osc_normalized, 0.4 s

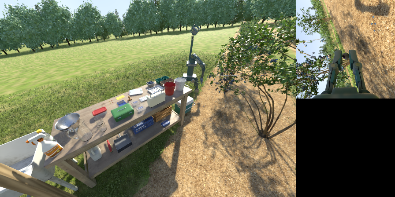R 303 -392 397, -6 -95 -30, 9 29 -95, 12. Base. Camera -179 -3054 1751, -31 75 -58, 94 32 -9

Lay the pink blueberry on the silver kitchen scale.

[0.000, 0.003, 0.003, 0.000, 0.000, 0.000, 0.69, -0.302, 0.254, 0.002]
